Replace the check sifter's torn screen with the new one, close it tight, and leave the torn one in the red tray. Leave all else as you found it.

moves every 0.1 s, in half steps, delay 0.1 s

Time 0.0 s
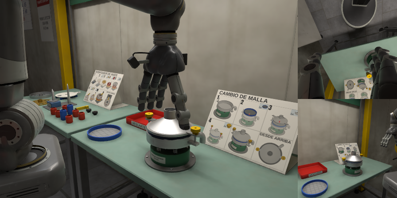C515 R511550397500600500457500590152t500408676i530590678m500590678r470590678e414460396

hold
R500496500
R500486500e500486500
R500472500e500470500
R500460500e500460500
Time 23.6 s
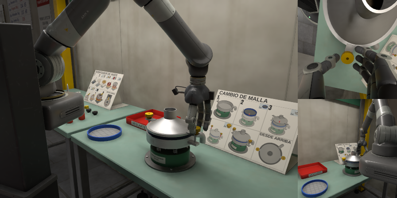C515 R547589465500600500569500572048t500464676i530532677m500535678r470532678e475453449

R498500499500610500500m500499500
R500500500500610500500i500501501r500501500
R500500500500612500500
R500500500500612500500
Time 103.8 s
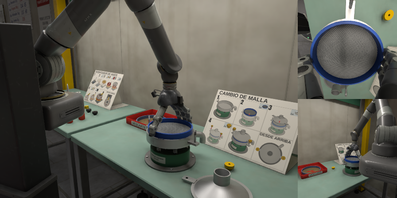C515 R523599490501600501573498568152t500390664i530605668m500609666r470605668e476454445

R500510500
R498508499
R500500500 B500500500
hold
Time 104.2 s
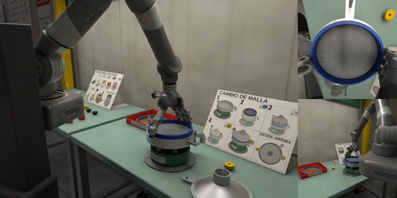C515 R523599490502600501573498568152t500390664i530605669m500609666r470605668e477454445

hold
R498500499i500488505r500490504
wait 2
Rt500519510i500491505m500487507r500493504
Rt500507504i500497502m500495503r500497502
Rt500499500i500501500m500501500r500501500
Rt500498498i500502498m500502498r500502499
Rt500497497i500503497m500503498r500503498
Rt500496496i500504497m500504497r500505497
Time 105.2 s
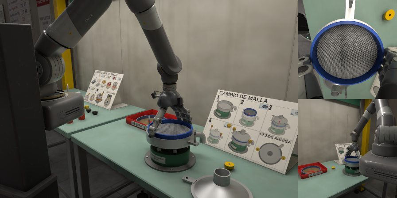C515 R523599490501600501573498568152t500388662i530607667m500611664r470608666e477454445

Rt500493493i500510494m500507496r500509495
Rt500494495i500510495r500508496
Rr500506497
Ri500503498r500503498
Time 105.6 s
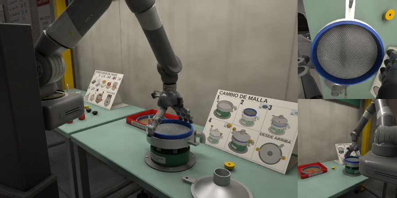C515 R523599490501600501573498568152t500381657i530618661m500618660r470617661e477454445

R500498500r500502499
R500480500t500499499
R501458498t500503503i500496502m500496502r500496502
R509436484499498502500t500511510i500488508m500487508r500487508
R520426464499494502500i500487509m500487509
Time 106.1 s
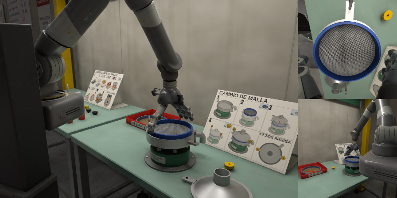C515 R524591489501600501572498569152t500383659i530614663m500614663r470614663e472450443

R538444439499494502500t500513510i500489508m500488508r500489507
R551472420499494502500t500514510i500488508m500487509r500488508
R556496411501494503500t500513509i500487508m500488508r500488508e511516447
R556510409500494500500t500512508i500487507m500489507r500489507e519524447
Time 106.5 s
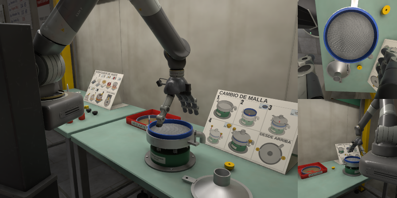C515 R532583475501600501569499572152t500396669i530601672m500600672r470601671e469449433

R556518409498494499500t500514506i500488505m500488505r500489506
R554522410498494499500t500514503i500489502m500487502r500489503
R553526412500496500500t500511501i500488501m500489501r500490502
R553530412500496500500t500502500i500488500m500488500r500487500
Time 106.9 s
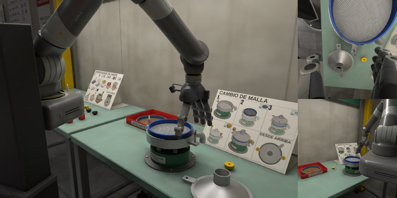C515 R544587455500600501566499575149t500413676i530585678m500584678r470587678e475456423

R553532414498496499500t500493499i500488500m500489500r500488500
R552536416498496499500t500499500i500488500m500489500r500489500
R550544422499494497500t500511500i500488500m500489500r500488500e527554460
R545550426499494497500t500513500i500488500m500489500r500488500
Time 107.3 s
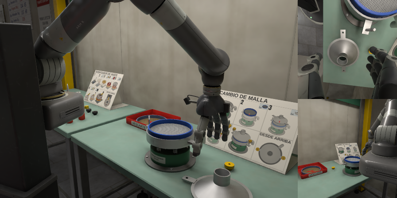C515 R556595436499600501563500578137t500411676i530570678m500571678r470573678e481468415

R531546449t500512500i500488500m500489500r500488500
R517538472498498499500t500510499i500488500m500489500r500488500
R505524491t500511500i500488500m500488500r500488500
R501512496t500511500i500495500m500488500r500488500
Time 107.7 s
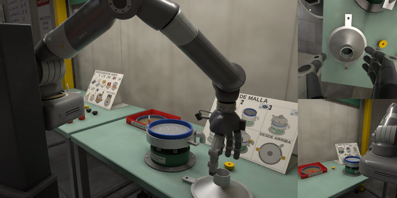C515 R562604426499600500561500579109t500426676i530556678m500558678r470558678e485476412

R500506500t500512500i500495500m500495500r500495500
Rt500512500i500496500m500496500r500495500
Rt500512500
R498500499t500512500i500498500
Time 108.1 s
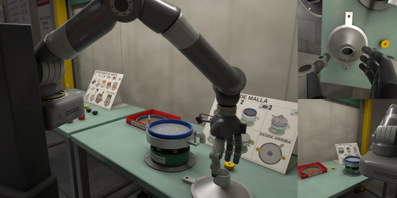C515 R562606426500600500561500579088t500439676i530549678m500550678r470550678e486476412

Rt500502500i500498500m500498500r500498500
Rt500510499i500493499m500493499r500493499
Rt500504500i500498500m500498500r500498500
R499510497
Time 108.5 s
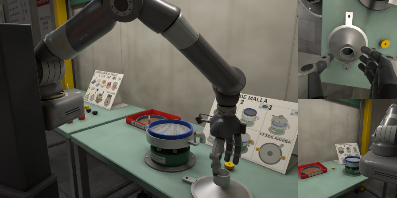C515 R562606426500600500561500579075t500448676i530545678m500545678r470545678e486476412

R497522495t500502500
R497536495
R501546498t500502500i500497500m500497500r500497500
R499542502t500510500i500489500m500489500r500489500
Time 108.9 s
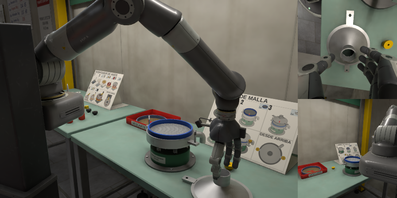C515 R562612425499600500561500579073t500450676i530546678m500546678r470546678e488480411

R500530500t500512500i500488500m500488500r500488500
R498514499t500512500i500488500m500488500r500488500
R498504499t500511500i500495500m500500499r500495500
Rt500501500i500496500r500496500
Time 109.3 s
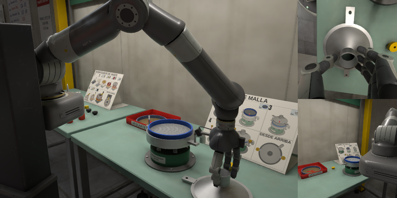C515 R562617425499600500561500579053t500461676i530533678m500537679r470533678e489483412

Rt500508498i500497499m500494499r500497499
Rt500518494i500491497m500485497r500491497
Rt500530489i500487496m500481496r500486496
hold
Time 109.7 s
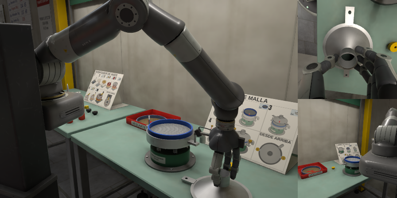C515 R562618425500600500561500579051t500464675i530527676m500538678r470527676e489483411

R500482500503500499500t500528490i500491498m500477495r500491498
R500458500503500497500m500475495r500490498
R501428498503502497500t500526491m500474494r500489497e470456490
R498400499m500473494e464446495
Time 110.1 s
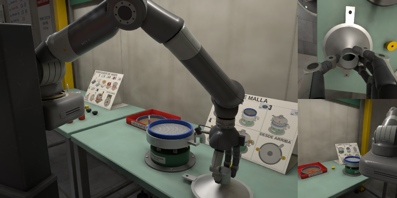C515 R562612425501600502561498579049t500468675i530522676m500540679r470526677e486477410

R498388499500502500500e461440504
R497388501500504500500e463444509
R496390505500504500500e464446514
R495390509499504502500e464448516
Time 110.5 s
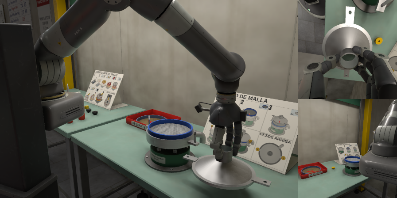C515 R562589426502600502563497578049t500468675i530522676m500540679r470525677e477464411

R487394521499504502500
R477400539500506500500
R465416558500506500500e458442552
R456434572499504502500e459446556
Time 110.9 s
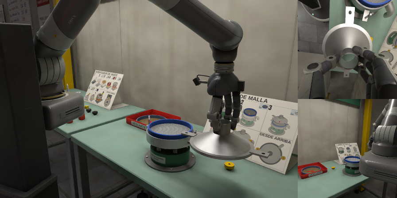C515 R558567432503600502566497575049t500468675i530522676m500540679r470525677e467452419

R449458582501504503500
R447476588502504501500
R444490589500504500500
R444496591500504500500
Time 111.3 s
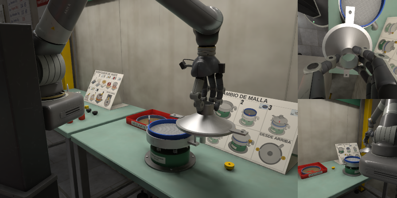C515 R547560450503600502568497573049t500468675i530522676m500540679r470525677e459443429

R443500593499504502500
R444502591501504503500
R444506589502504501500
R444510589e489490528
